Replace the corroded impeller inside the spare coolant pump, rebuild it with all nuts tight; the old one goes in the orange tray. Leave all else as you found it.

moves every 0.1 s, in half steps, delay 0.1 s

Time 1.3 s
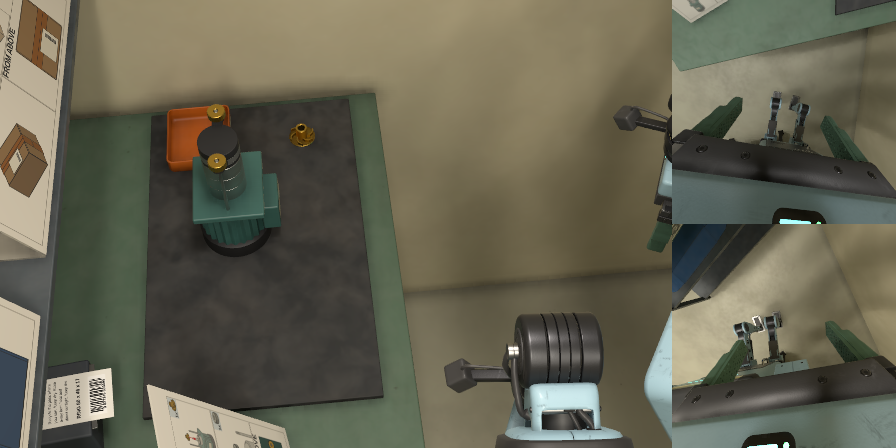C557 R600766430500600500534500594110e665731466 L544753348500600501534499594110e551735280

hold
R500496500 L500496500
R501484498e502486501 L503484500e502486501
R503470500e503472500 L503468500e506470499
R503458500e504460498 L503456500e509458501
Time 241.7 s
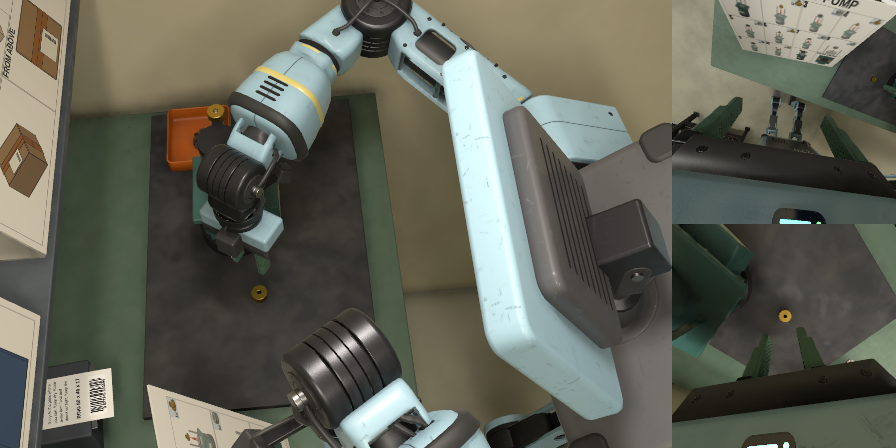C557 R457809435500600501595500469036e504738494 L495721330500600501478499598110e542703280

R501562498497420500500
R500536500500452500500
R500512500500484500500
hold
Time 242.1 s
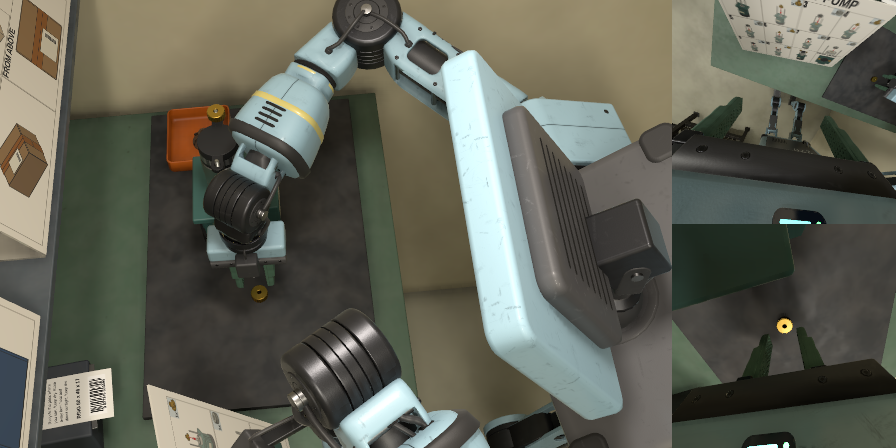C557 R457818435500600500600500507036e503741493 L495721330500600501478499598110e542703280

hold
hold
R502526501
R502552501
R502556501
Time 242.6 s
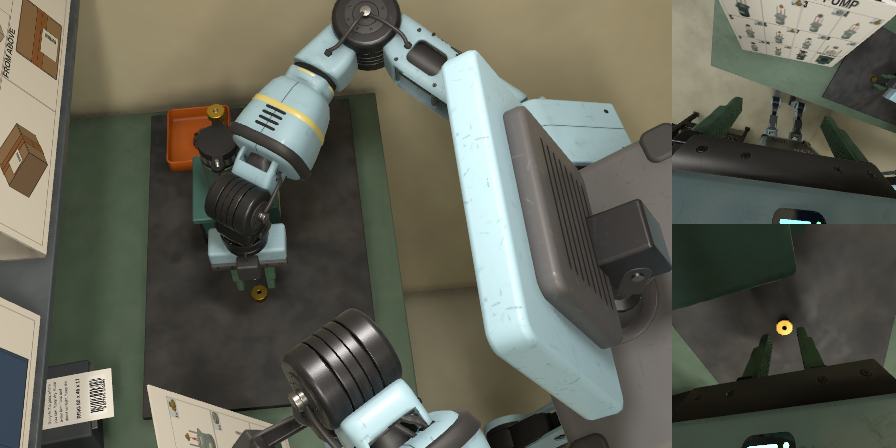C557 R457823435500600500600500506036e502743493 L495721330500600501478499598110e542703280

R500540500
R500522500
R500506500500500500480
hold
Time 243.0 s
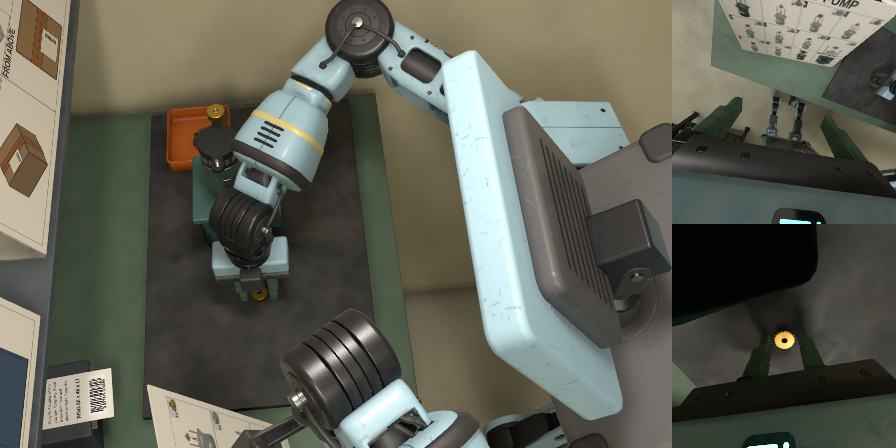C557 R457829435500600500600500506036e501745492 L495721330500600501478499598110e542703280

hold
hold
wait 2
R500486500e504500505
R500468500500496500500e507496507
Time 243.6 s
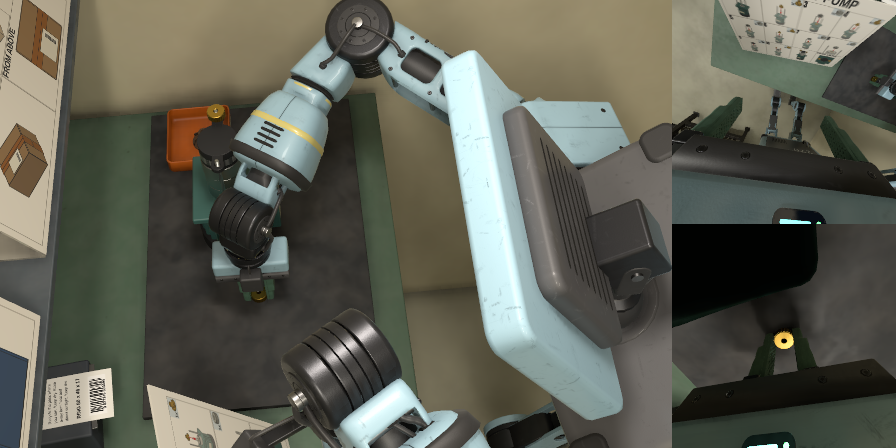C557 R457828435500600500600500506025e501745492 L495721330500600501478499598110e542703280

R500446500500478500500
R500424500500454500500
R499398502500434500500
R497384505500422500500
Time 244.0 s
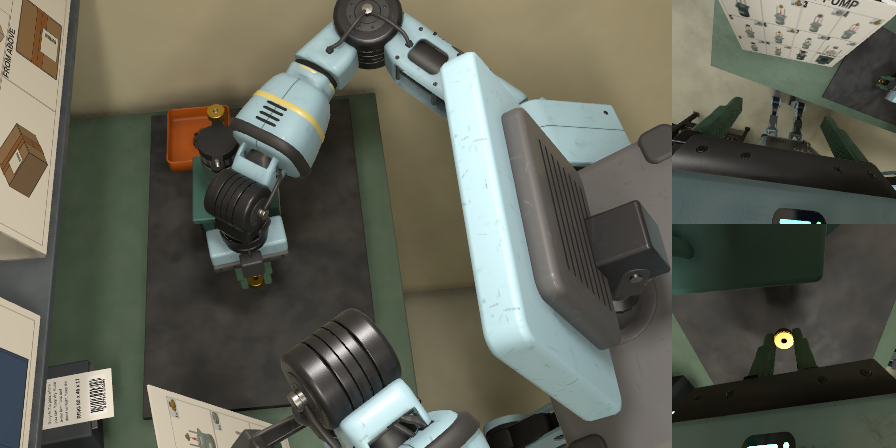C557 R457815435500600500595500530025e503742494 L495721330500600501478499598110e542704280

R494380508500418500500e517470510
R494378513500416500500e514472505
R492382519500416500500e512470501
R488382524500416500500e510470497
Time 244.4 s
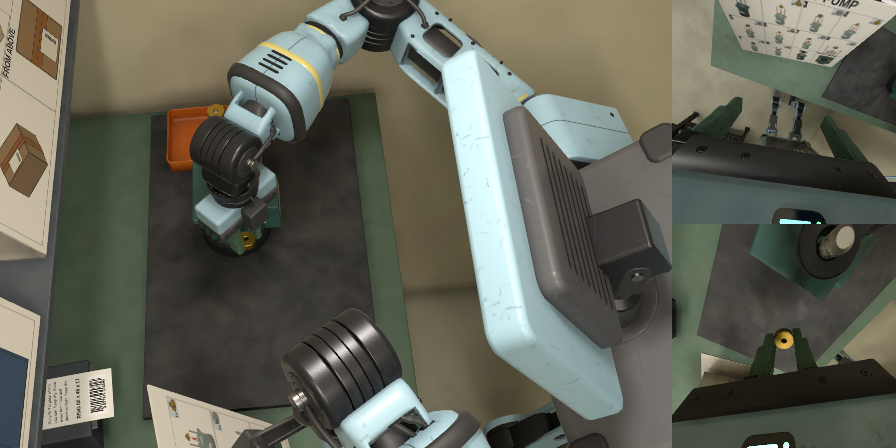C557 R456785438500600500554501584025e508733496 L495721330500600501478499598110e542703280

R483386534500416500500e508472496
R478398548501416498500e508476496
R472428561502424501500e507486500
R468464566502436501500e505502506
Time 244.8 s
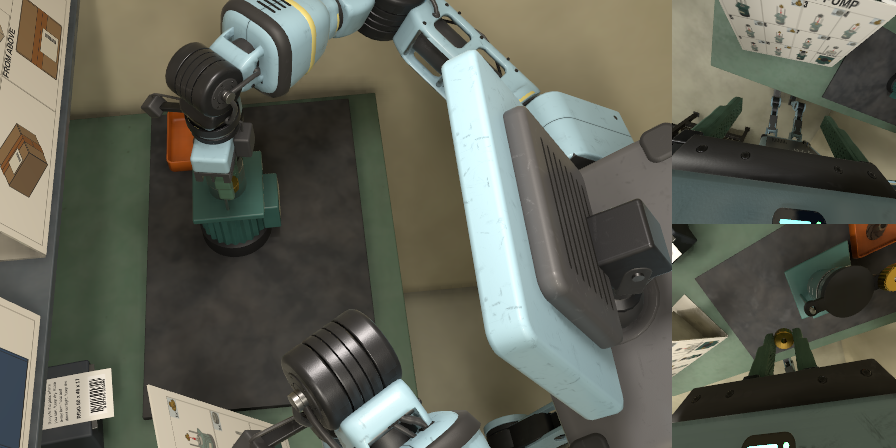C557 R452765446500600499503501600025e509729495 L495721330500600501478499598110e542703280

R475494553500452500500
R484512533500468500500
R494512515502484501500
hold
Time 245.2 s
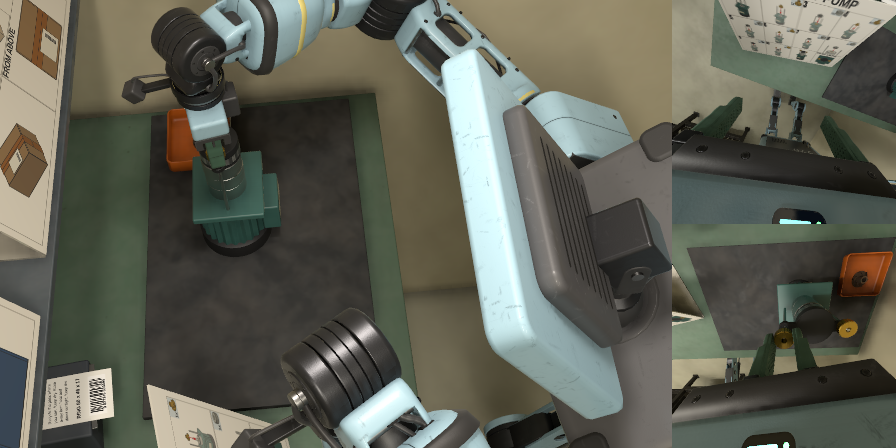C557 R448764456500600500471500596025e510730497 L495721330500600501478499598110e542703280

hold
hold
hold
R498512499500488500500
R497520498500478500500
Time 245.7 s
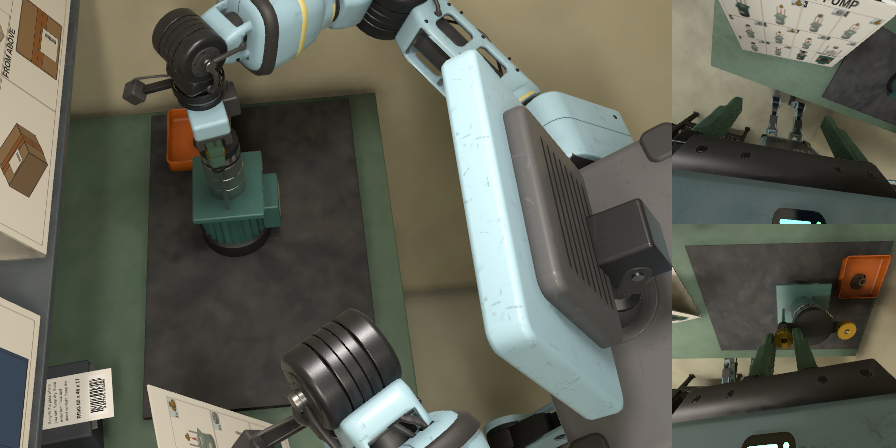C557 R448764456500600500470500596025e510730497 L495721330500600501478499598110e542703280

R497524498500484500500
R500520500500494500500
R500514500
hold
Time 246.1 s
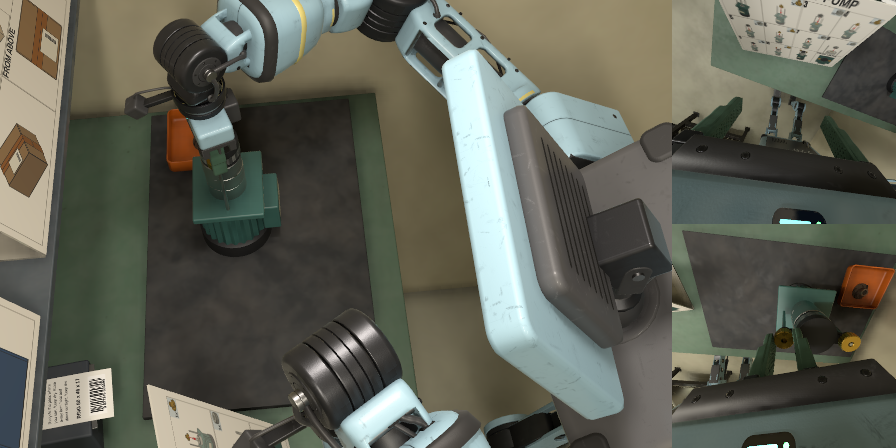C557 R448769456500600500460500592025e510732497 L495721330500600501478499598110e542703280

hold
R497506500500548500500
R499506502500598500500e500500500
R499506502500620500500
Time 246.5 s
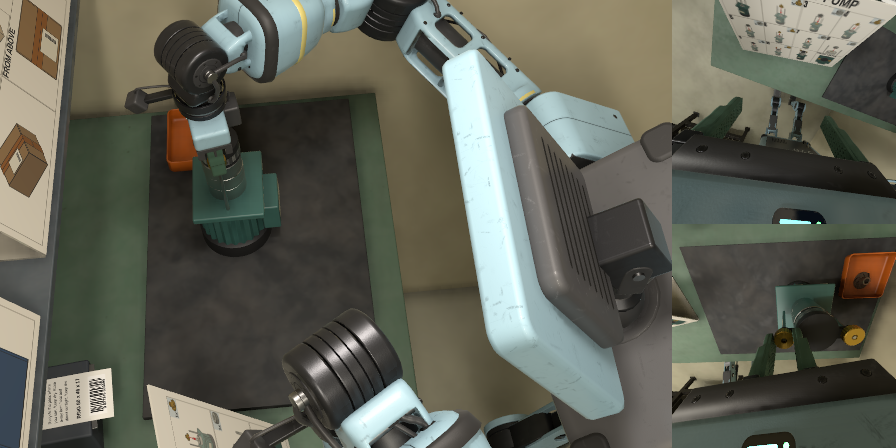C557 R448769456500600500483500599025e510731497 L496721330500600501478499598110e542703280

R499506502500620500500
R499506502500618500500e502498501
R499506502500620500500
R500506500500620500500
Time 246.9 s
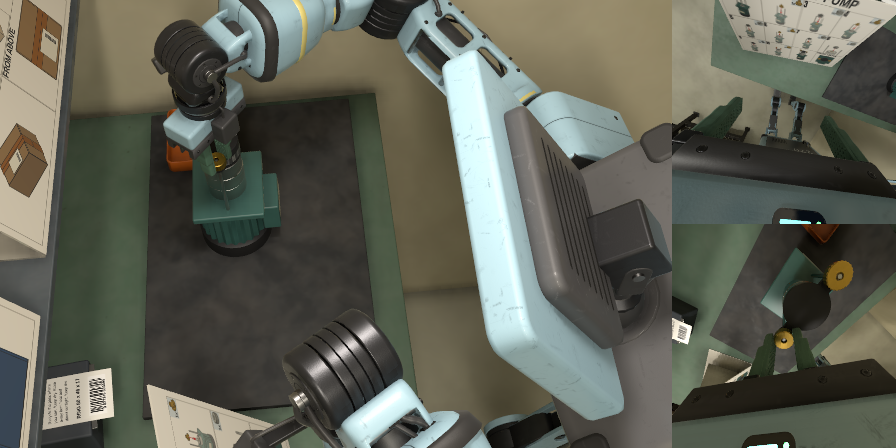C557 R448769456500600500565500576025e510730497 L496721330500600501478499598110e542703280

R500506500501620498500
R500506500501620498500e501496498
R500506500500620500500
R500506500501620498500
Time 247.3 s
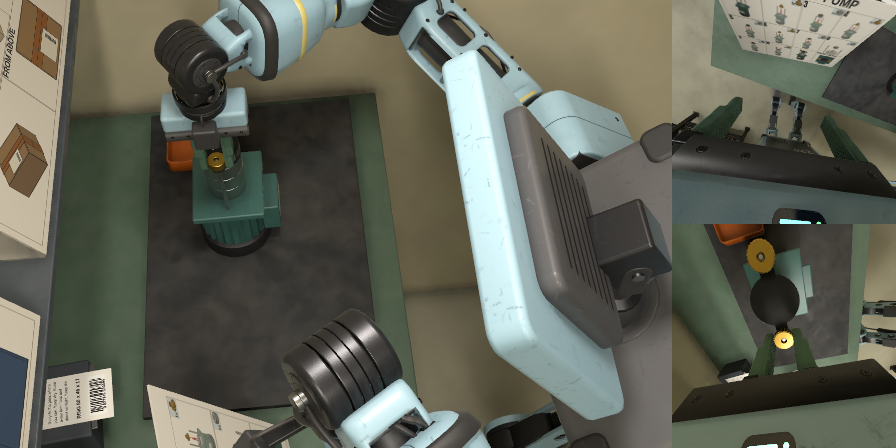C557 R448769456500600500600500497025e511728497 L495721330500600501478499598110e542703280

R500506500501620498500e501494498
R500506500500618500500
R500506500500620500500
R500506500501620498500
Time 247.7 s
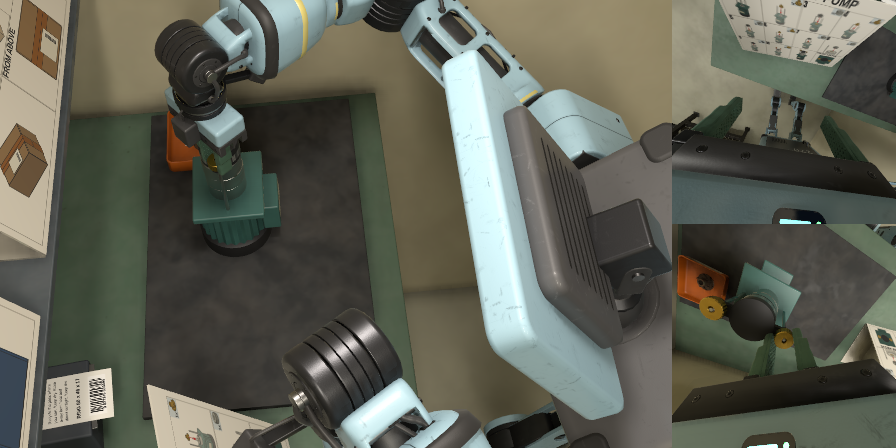C557 R448769456500600500561500421025e512727497 L495721330500600501478499598110e542703280

R500506500501620498500e501496498
R498506499501622498500
R498506499501620498500
R498506499500620500500
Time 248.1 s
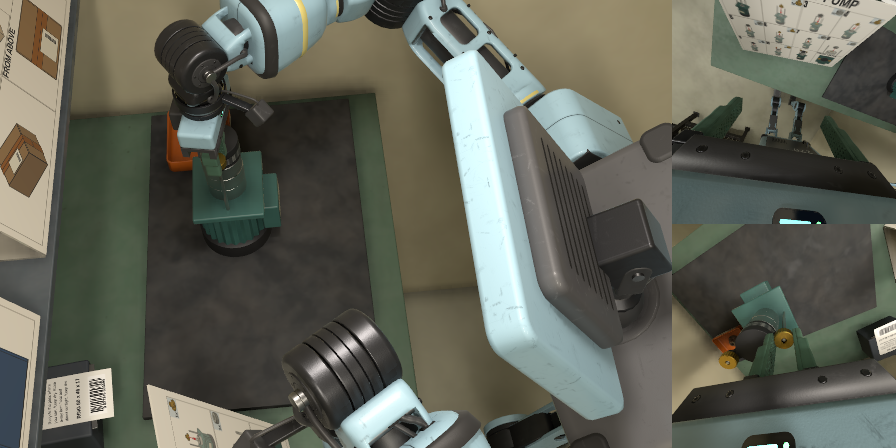C557 R448769456500600500467500406025e513723496 L496721330500600501478499598110e542703280

R498506499501620498500e502492497
R498506499501620498500
R498506499500620500500
R498506499501620498500e503488495
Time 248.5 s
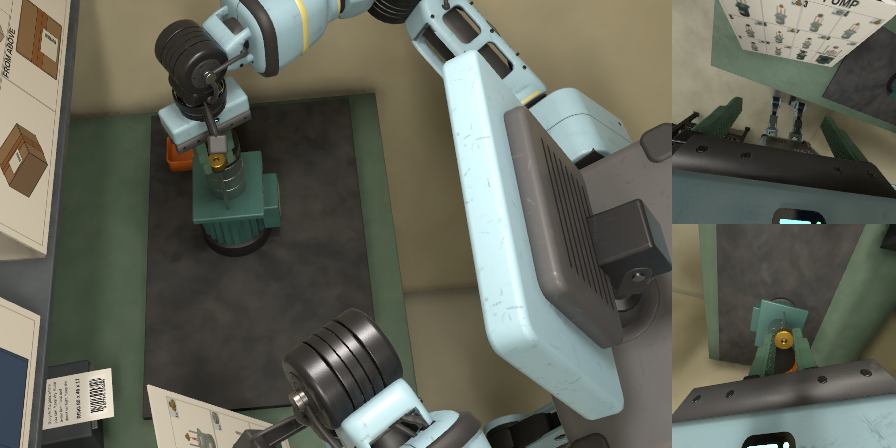C557 R448769456500600500406500467025e514721495 L496721330500600501478499598110e542703280

R498506499501620498500
R498506499501620498500
R498504499501612498500e503486492
R498500499501570498500
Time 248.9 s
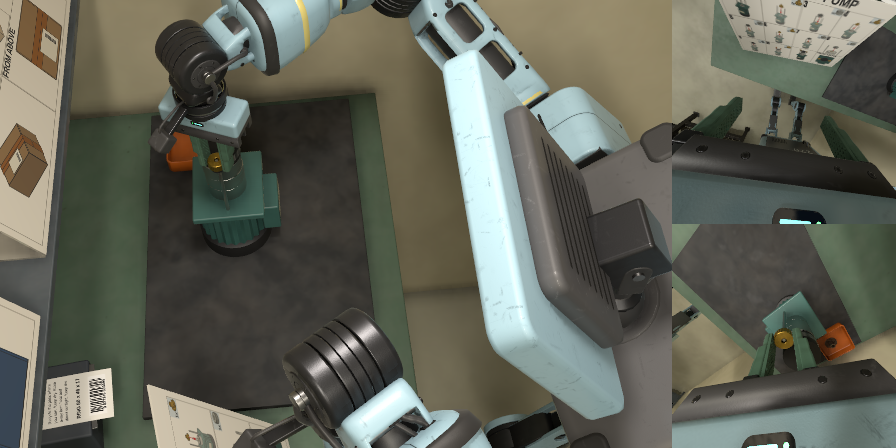C557 R448769456500600500413500550025e515717494 L496721330500600501478499598110e542703280

R498496499500526500500
R498494499
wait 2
R498494499500502500514
R498494499500502500510
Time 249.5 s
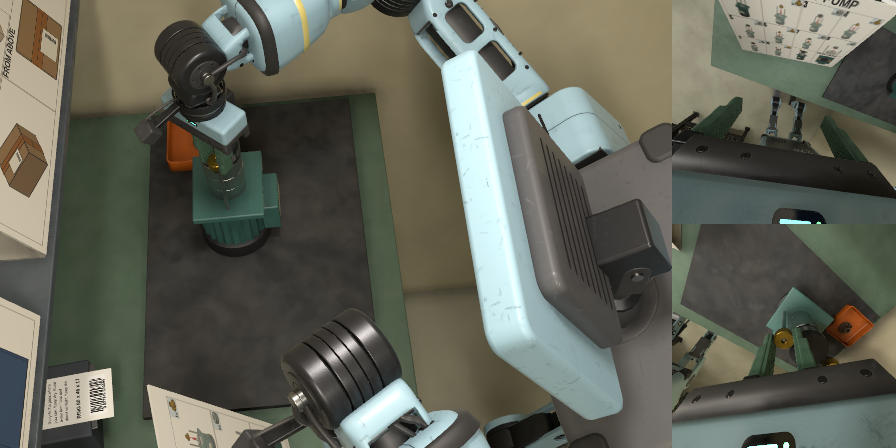C557 R448769456500600500419500559025e515717493 L495721330500600501478499598110e542703280

hold
hold
R500502500498474499500
R500504500498426499500
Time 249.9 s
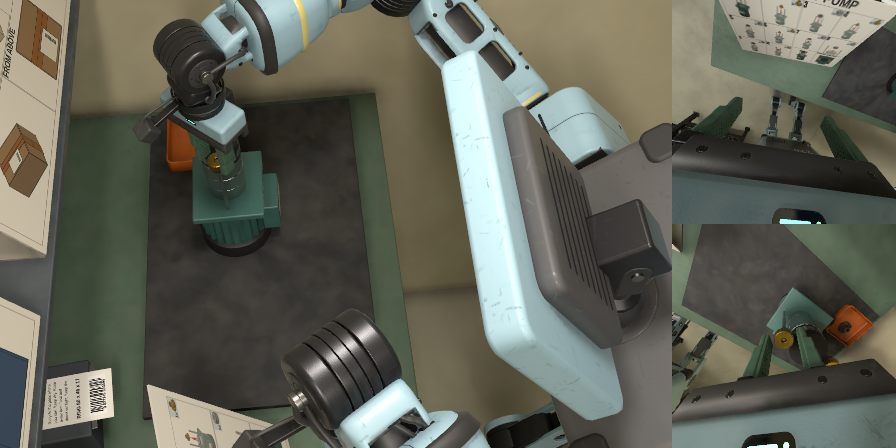C557 R448768456500600500418500558035e514717493 L495721330500600501478499598110e542703280

R502504501499394502500e496518509
R502504501499384502500
R500502500500380500500
R500502500500382500500e494516505
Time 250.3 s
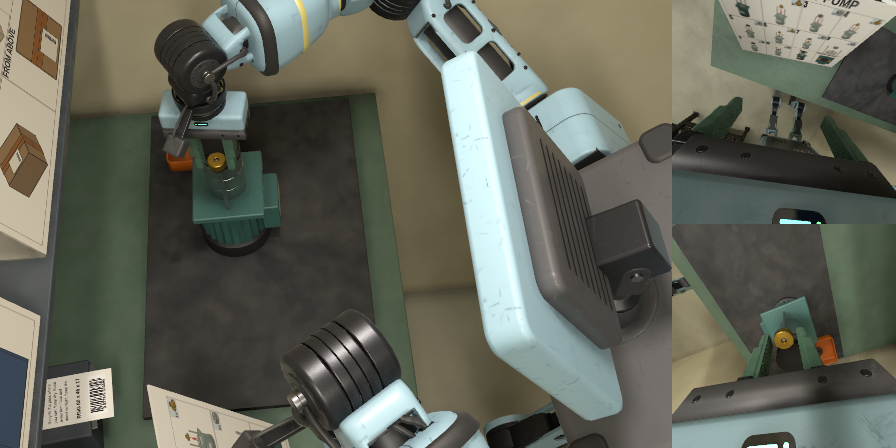C557 R448769456500600500401500484035e514720495 L495721330500600501478499598110e542703280

R500500500500382500500
R500500500500382500500
R500500500499382502500e495518507
R500500500497384500500
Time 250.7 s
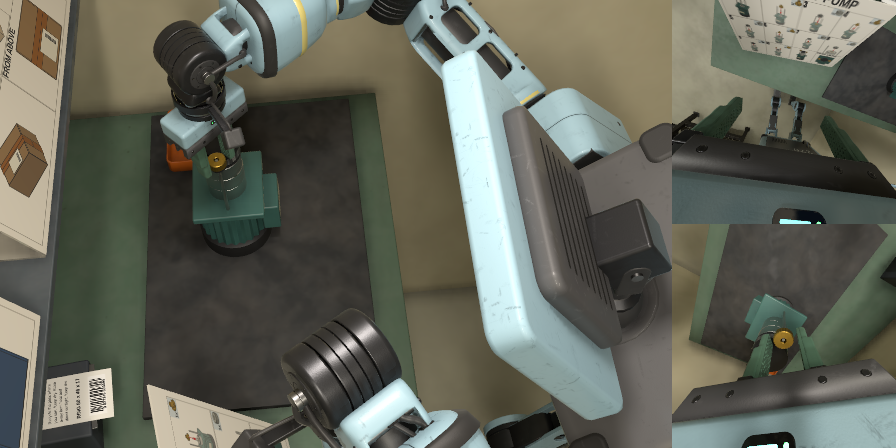C557 R448769456500600500450500413035e513723496 L495721330500600501478499598110e542703280

R499502502500382500500
R500500500500382500500
R501500498500380500500e495514504
R500500500500382500500
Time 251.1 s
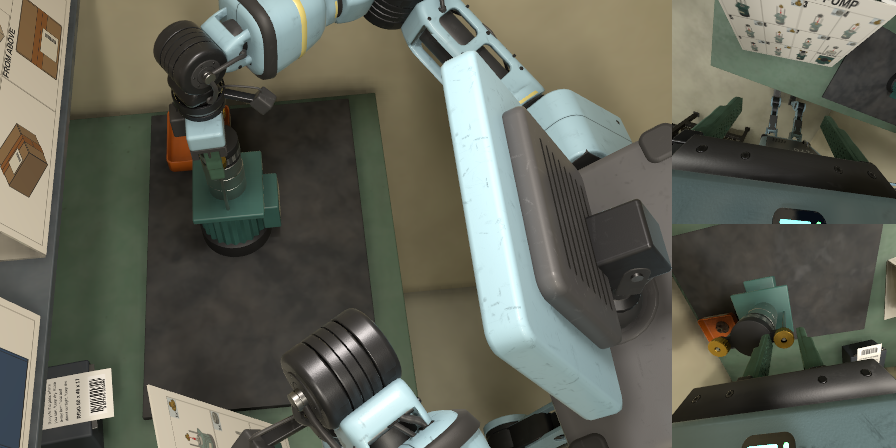C557 R448769456500600500525500403035e512725496 L495721330500600501478499598110e542703280

R499502502500382500500
R500500500498384499500
R500500500498382499500e498512503
R500500500499382502500
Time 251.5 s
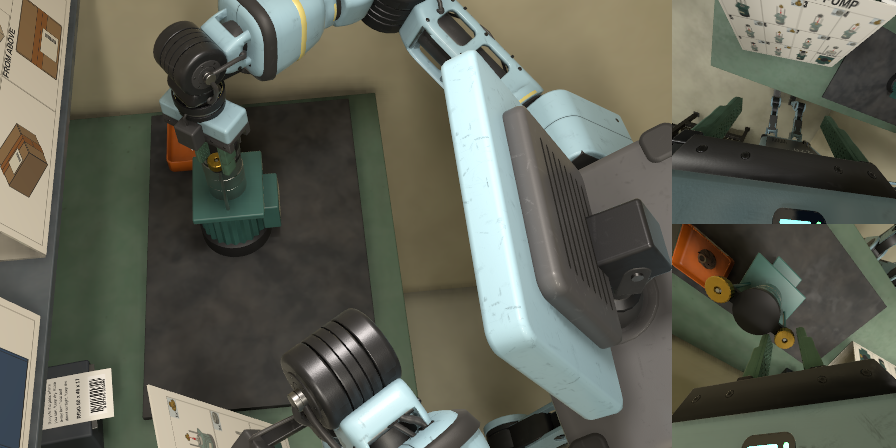C557 R448769456500600500595500468035e511728497 L495721330500600501478499598110e542703280

R500500500499382502500
R500500500500382500500e496512502
R500500500500380500500
R500500500500382500500
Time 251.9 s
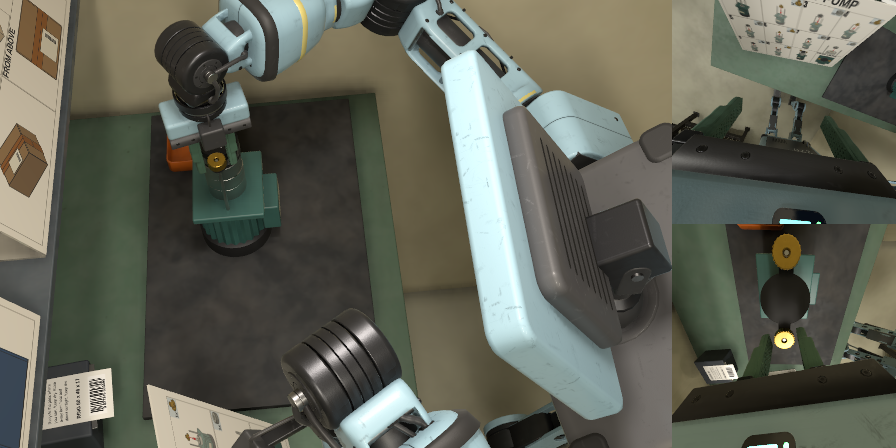C557 R448769456500600500585500553035e511730497 L495721330500600501478499598110e542703280

R500500500500408500481
R500500500500454500500
hold
hold
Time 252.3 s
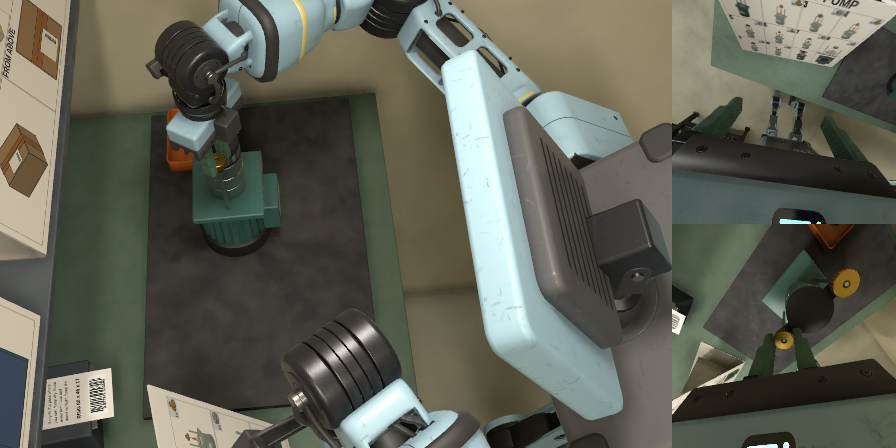C557 R448769456500600500546500589025e511730497 L495721330500600501478499598110e542703280

R500500500500528500500e497506500
R500500500500574500500
R500500500500606500500
R500500500500616500500
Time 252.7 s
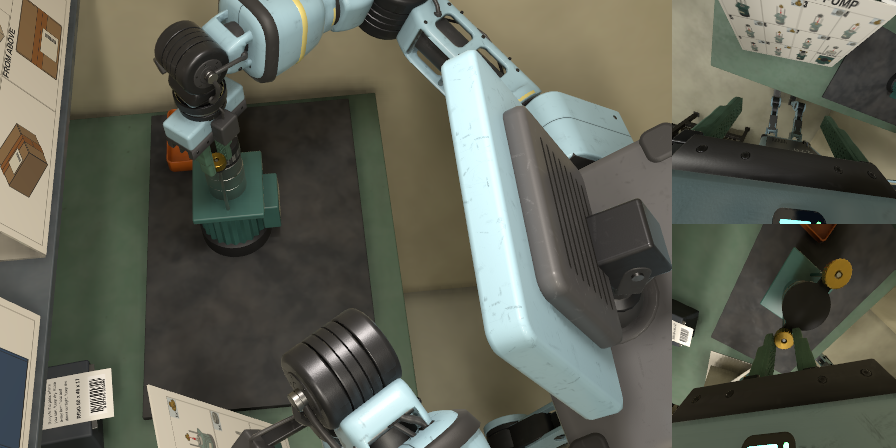C557 R448769456500600500567500574025e511730498 L495721330500600501478499598110e542703280

R500500500500620500500e500494497
R498500499500620500500
R498500499501618498500
R498500499501618498500e502492497
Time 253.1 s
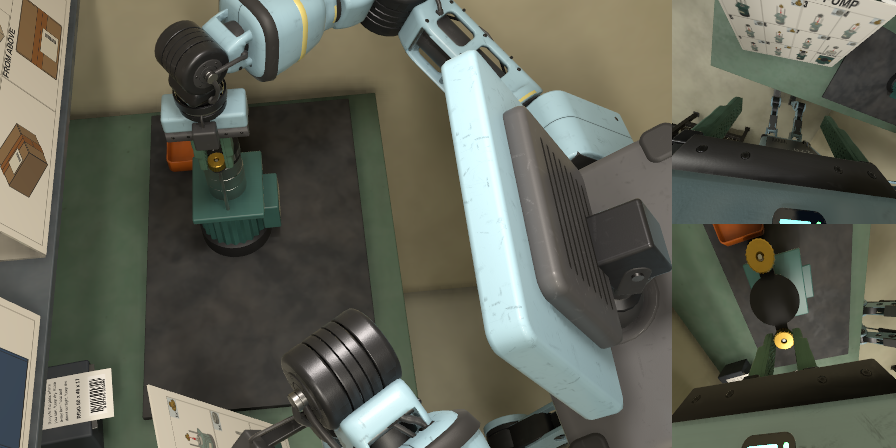C557 R448769456500600500600500496025e511728497 L495721330500600501478499598110e542703280

R498500499500618500500
R498500499500620500500
R498500499500618500500e503494500
R498500499500618500500
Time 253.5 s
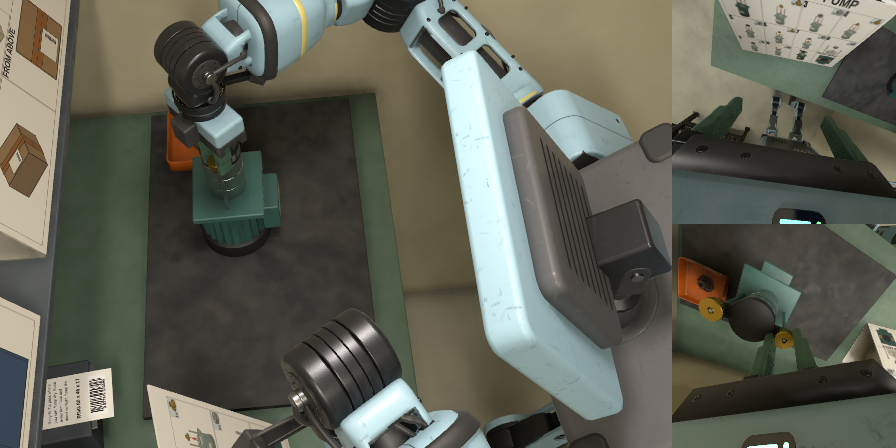C557 R448769456500600500560500420025e512726496 L495721330500600501478499598110e542703280

R498500499500616500500
R498500499500618500500
R498500499500618500500e502490497
R498500499501620498500
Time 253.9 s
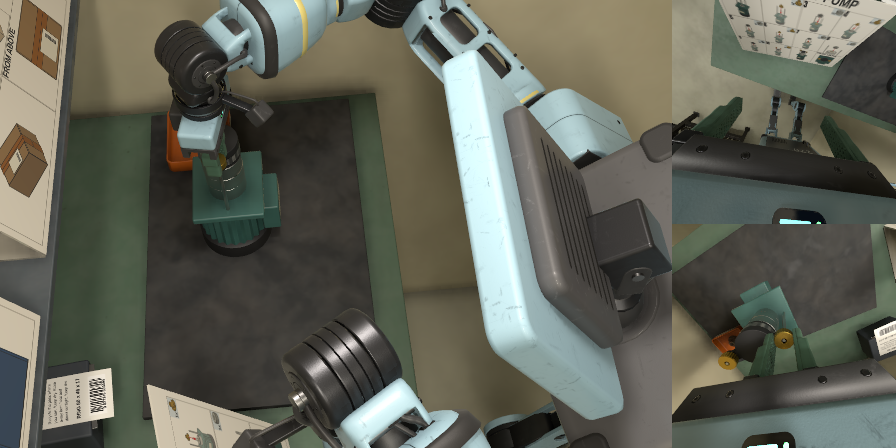C557 R448769456500600500477500403025e513724496 L495721330500600501478499598110e542703280

R498500499501620498500
R498500499503618500500e503488495
R498500499503618500500
R498500499501618498500
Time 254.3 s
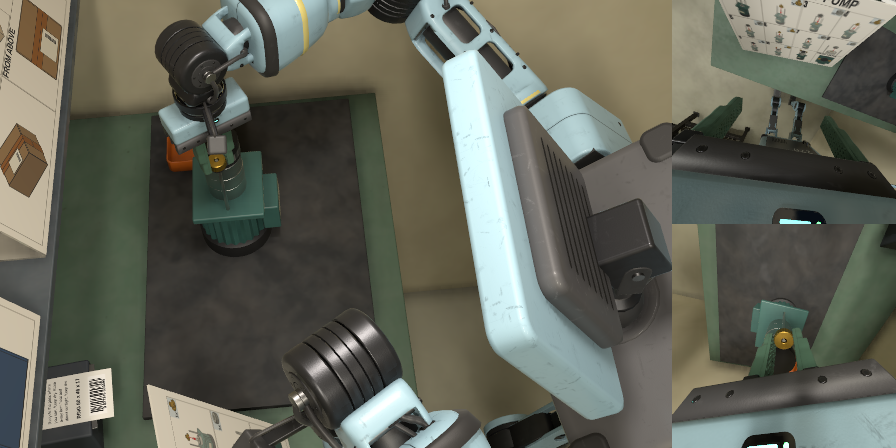C557 R448769456500600500410500457025e513721495 L495721330500600501478499598110e542703280

R500500500500618500500e505484493
R500500500501618498500
R500500500501592498515
R500500500500544500510e500496497
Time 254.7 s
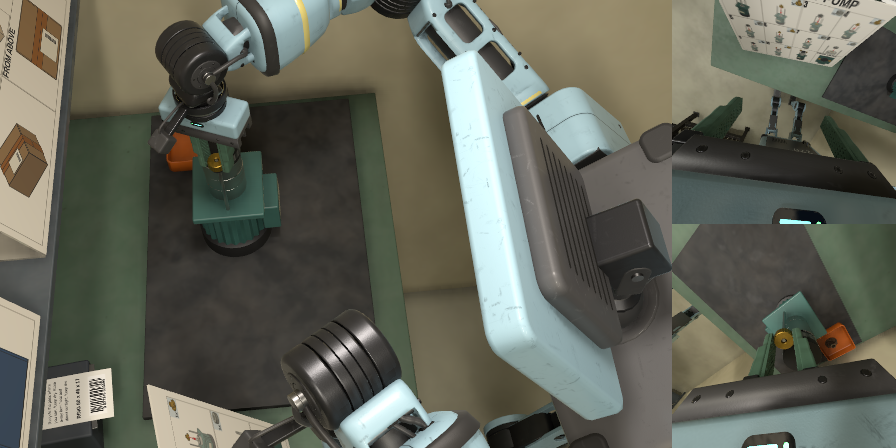C557 R448769456500600500410500543025e515718494 L495721330500600501478499598110e542703280

hold
hold
R500500500500474500500
R500500500500426500500
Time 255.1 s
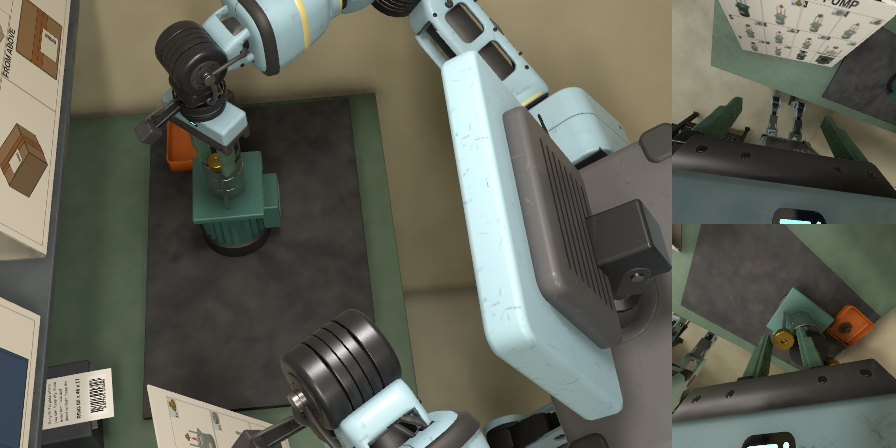C557 R448769456500600500419500558035e515717494 L495721330500600501478499598110e542703280

R500500500500392500500e493518507
R500500500500384500500
R500500500500384500500
R500500500500382500500e495514504
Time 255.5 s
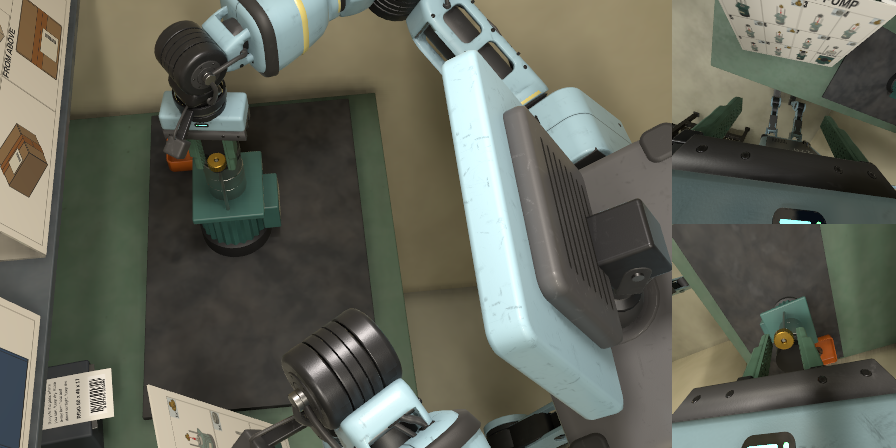C557 R448769456500600500401500484035e514720495 L495721330500600501478499598110e542703280

R500500500498382499500
R500500500498382499500
R500500500499380502500e497514505
R500502500499382502500
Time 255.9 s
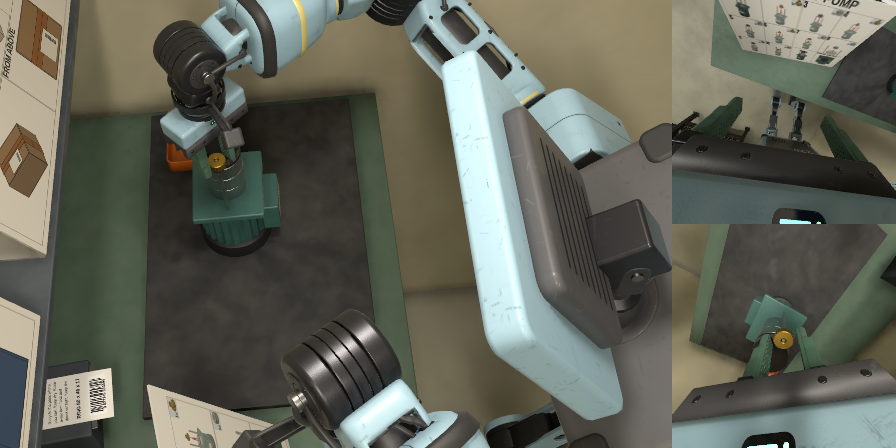C557 R448769456501600500441500420035e513722495 L495721330500600501478499598110e542703280

R500500500500384500500
R500498500500382500500e495514504
R500500500500380500500
R499502502500382500500
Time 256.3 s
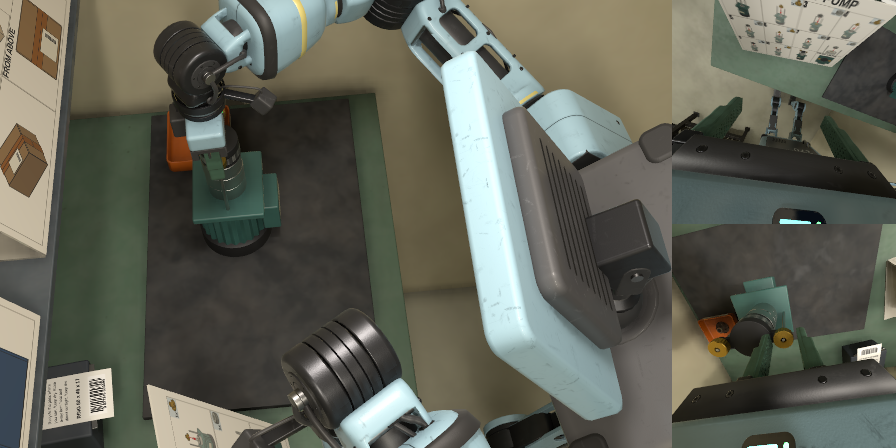C557 R448769456500600500525500403035e512725496 L495721330500600501478499598110e542703280

R500500500500382500500
R500500500498384499500e498512503
R500500500498384499500
R500500500497382500500
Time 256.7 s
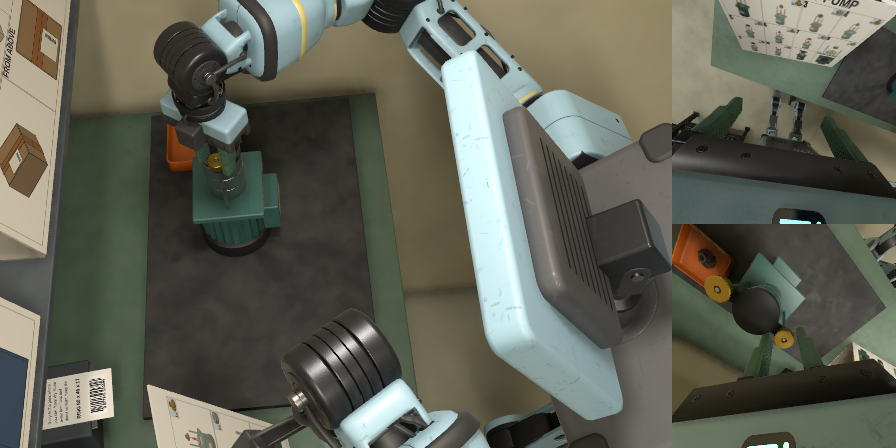C557 R448769456500600501591500458035e511727497 L495721330500600501478499598110e542703280

R500500500499380502500e498510503
R500500500500382500500
R500500500500384500500
R500500500500384500500e496512502
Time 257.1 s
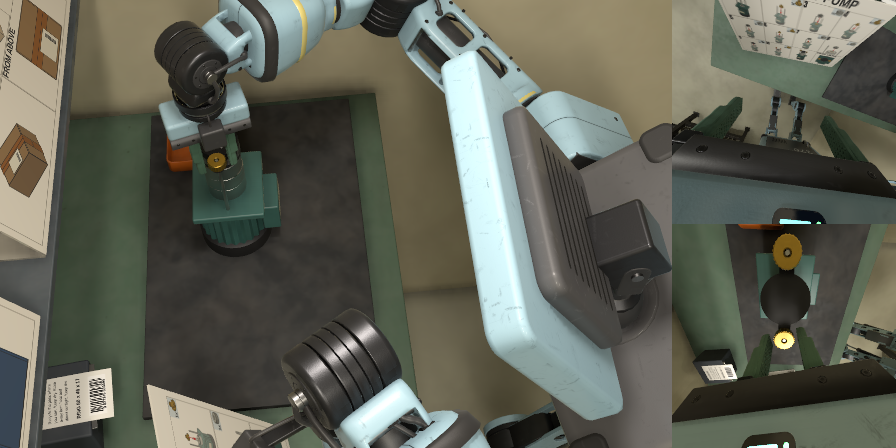C557 R448769456500600500585500553035e511729497 L495721330500600501478499598110e542703280

R500500500500408500481
R500500500500454500500
R500500500
hold
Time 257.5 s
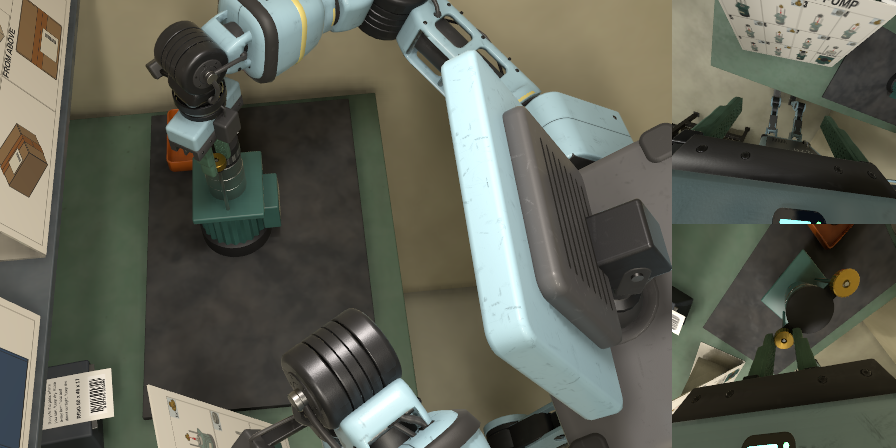C557 R448769456500600500546500589025e510731498 L495721330500600501478499598110e542703280

hold
hold
R500500500500550500500
R500500500500598500500
R500500500500618500500e501494498
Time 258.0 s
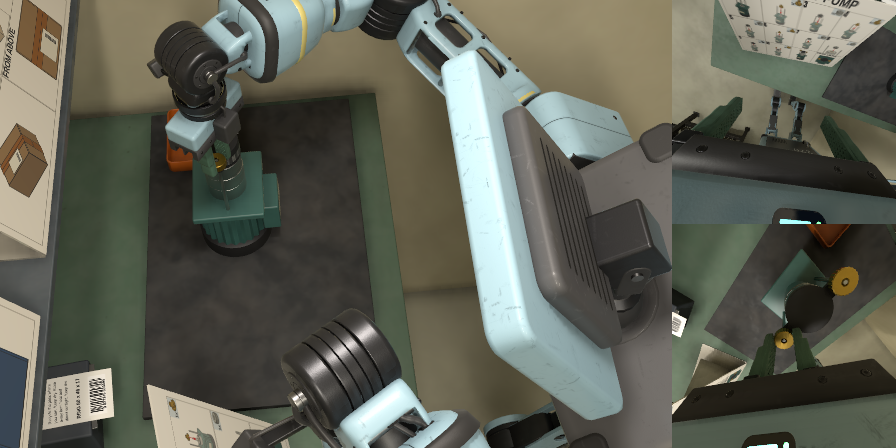C557 R448769456500600500558500582025e511730497 L495721330500600501478499598110e542703280

R500500500500618500500
R500500500500618500500
R498500499501620498500e502490497
R498500499501618498500
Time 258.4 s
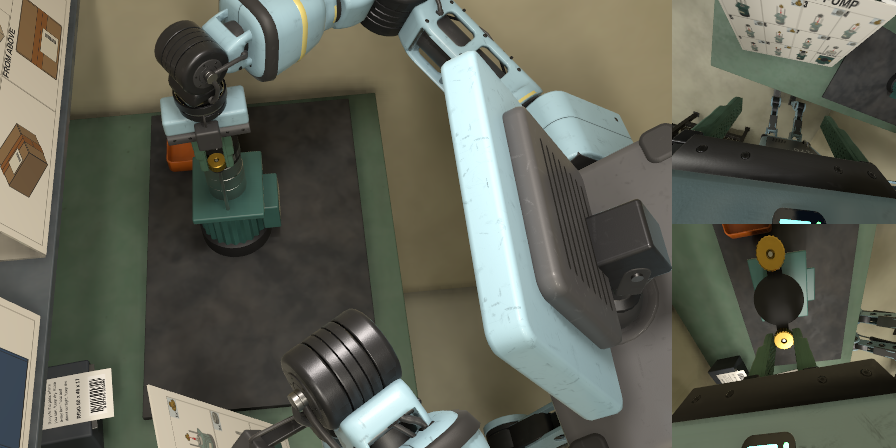C557 R448769456500600500600500507025e511728497 L495721330500600501478499598110e542703280

R498500499500618500500e501494498
R498500499500618500500
R498500499500616500500
R498500499500618500500e502490497
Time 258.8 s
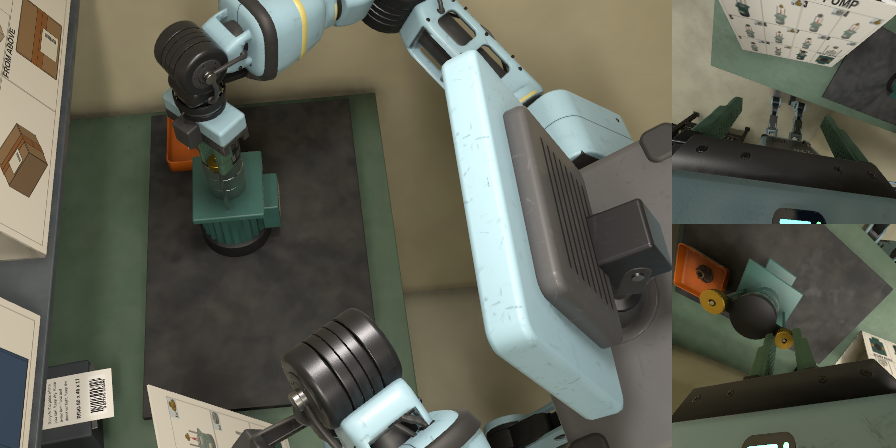C557 R448769456500600500569500427025e512727497 L495721330500600501478499598110e542703280

R498500499500618500500
R498500499501618498500e502492497
R498500499501618498500
R498500499503618500500
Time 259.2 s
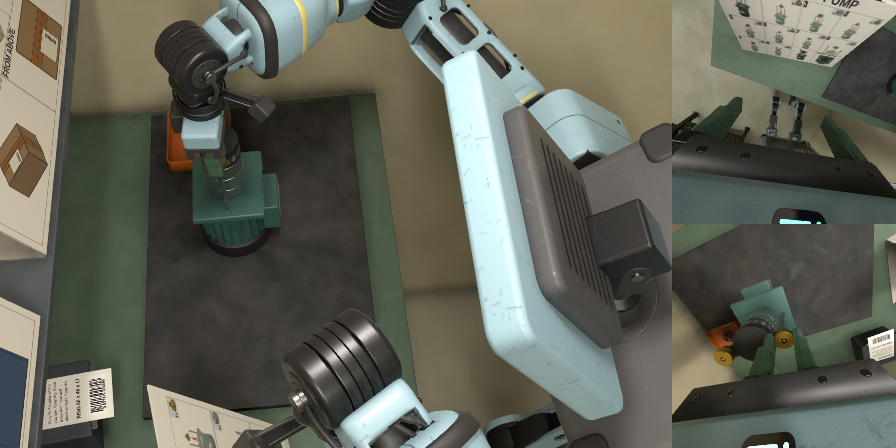C557 R448769456500600500477500403025e513724496 L495721330500600501478499598110e542703280

R498500499503618500500e502490497
R498500499503618500500
R498500499501618498500
R500500500501618498500e503488495
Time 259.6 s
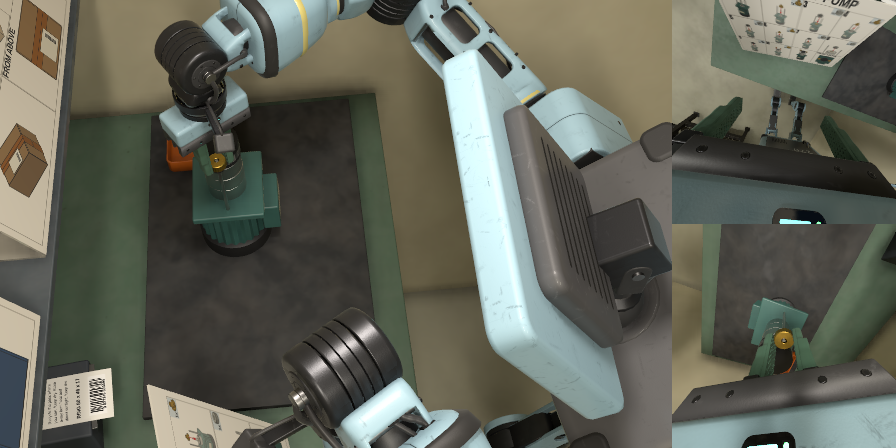C557 R448769456500600500415500447025e513722496 L495721330500600501478499598110e542703280

R500500500501620498500
R500500500501620498500
R500500500501610498514e503486492
R500500500501568498511
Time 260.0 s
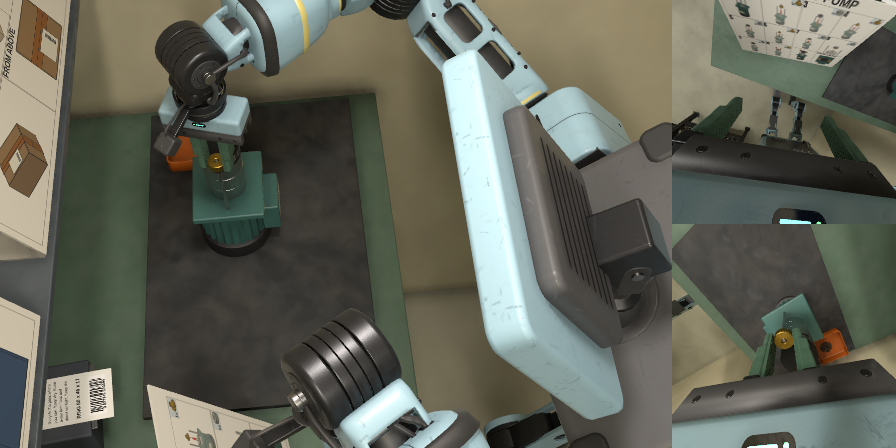C557 R448769456500600500410500543025e515718494 L495721330500600501478499598110e542703280

hold
R500500500500504500500
R500502500500492500500
R500502500500450500500
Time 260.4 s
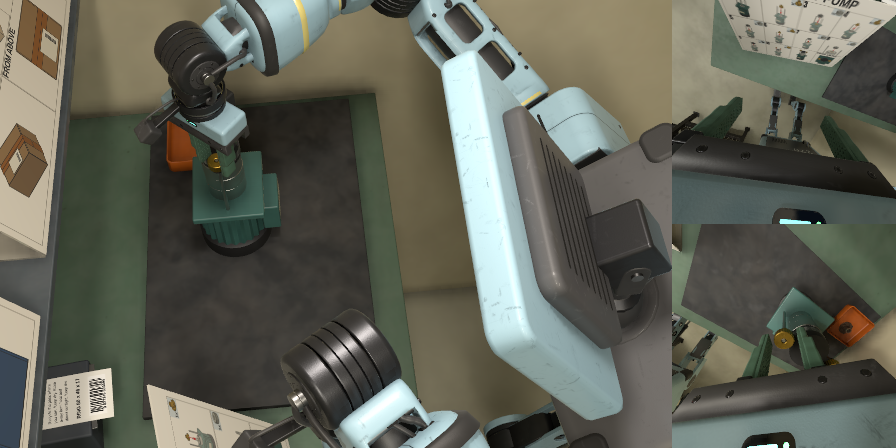C557 R448769456500600500420500560036e514718494 L495721330500600501478499598110e542703280

R500500500500406500500
R500500500500386500500e495516507
R500500500500382500500
R500500500498382499500
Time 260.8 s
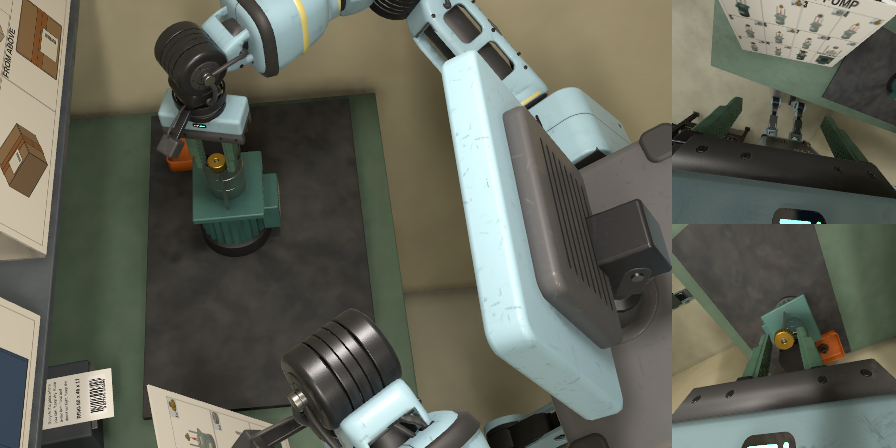C557 R448769456500600500400500506036e514720494 L495721330500600501478499598110e542703280

R500498500497382500500e495518507
R500500500499382502500
R500502500500382500500
R500500500500384500500e495512504
